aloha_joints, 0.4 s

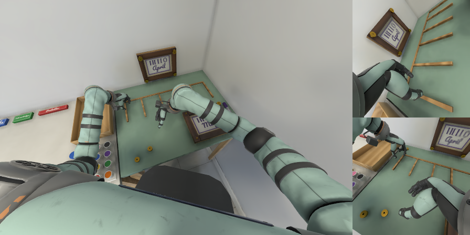R joints 57 8 -55 91 82 -91 91, 353 162 142, -56 30 -77, 79 46 -40, 44, tips 13 11 105, 18 68 105, 3 68 105. L joints 10 25 18 104 63 -95 14, 458 397 78, 1 1 -100, -99 15 -1, 24, tips 13 -14 105, 13 -64 105, 5 -37 63. Torso joints 300. Base. Head 12 53. Camera 100 17 615, 52 12 -84, 21 -98 -1
[0.179, 0.443, 0.311, 1.817, 1.096, -1.666, 0.244, 0.30, 0.013, -0.014, 0.105, 0.013, -0.064, 0.105, 0.005, -0.037, 0.063, 0.993, 0.146, -0.954, 1.594, 1.437, -1.582, 1.586, 0.54, 0.013, 0.011, 0.105, 0.018, 0.068, 0.105, 0.003, 0.068, 0.105, 0.300, 0.000, 0.000, 0.000, 0.211, 0.932]

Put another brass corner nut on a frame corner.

[0.039, 0.380, 0.264, 2.043, 1.129, -1.732, 0.278, 0.31, 0.013, -0.014, 0.105, 0.013, -0.065, 0.105, 0.005, -0.037, 0.063, 0.941, 0.140, -0.903, 1.501, 1.531, -1.531, 1.678, 0.54, 0.013, 0.011, 0.105, 0.018, 0.068, 0.105, 0.004, 0.068, 0.105, 0.300, 0.000, 0.000, 0.000, 0.210, 0.932]
